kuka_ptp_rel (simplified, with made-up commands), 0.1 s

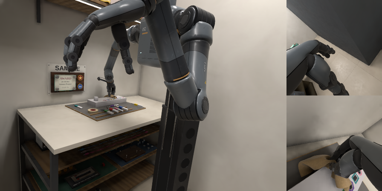R joints 14 98 -98 65 -88 26 -64, 77 -767 67, 0 0 -100, -57 -82 0, 0, tips 17 43 121, 24 57 124, 6 54 124, -13 51 121. L joints 6 19 22 144 29 -115 5, 421 359 384, 1 0 -100, -100 0 -1, 96, tips 17 13 122, 29 -106 123, 6 -107 125, -18 -107 121. Torso joints 807. Base. Camera 502 704 402, -46 -87 -20, -89 44 11

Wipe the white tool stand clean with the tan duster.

R: PTP_REL {A1 -1.44, A2 -0.20, A3 -0.12, A4 -0.75, A5 2.11, A6 -1.40, A7 -1.74}
